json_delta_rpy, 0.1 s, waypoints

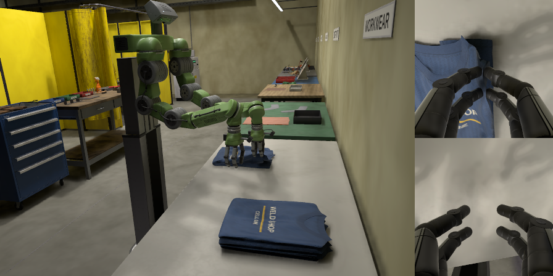R 491 -271 926, 0 0 -100, -24 -97 0, 37, tips 19 -27 147, 18 27 147, -18 27 147, -18 -27 147. L 568 -10 882, 2 14 -99, -9 -99 -14, 0, tips 18 7 148, 18 -10 148, -18 -7 148, -18 10 148. Base. Camera 764 -1614 1448, -27 92 -28, 96 27 -5

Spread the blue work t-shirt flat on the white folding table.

{"right": {"position": {"x": 5.9, "y": 9.2, "z": 0.5}, "thumb": {"thumb_x": 0.0, "thumb_y": -0.9, "thumb_z": 0.3}, "index": {"index_x": 0.0, "index_y": 1.2, "index_z": -0.6}, "middle": {"middle_x": 0.0, "middle_y": -0.3, "middle_z": 0.1}, "ring": {"ring_x": 0.0, "ring_y": -0.3, "ring_z": 0.1}}, "left": {"position": {"x": -13.5, "y": 25.8, "z": 41.6}, "rotation": {"roll": -3.3, "pitch": 0.6, "yaw": 5.8}, "thumb": {"thumb_x": 0.2, "thumb_y": -28.6, "thumb_z": -17.9}, "index": {"index_x": 0.0, "index_y": 41.0, "index_z": -26.9}, "middle": {"middle_x": 0.0, "middle_y": 38.6, "middle_z": -26.6}, "ring": {"ring_x": 0.0, "ring_y": -38.6, "ring_z": -25.7}}, "base": {"forward": 0.0, "left": 0.5, "turn_left": 0.0}}
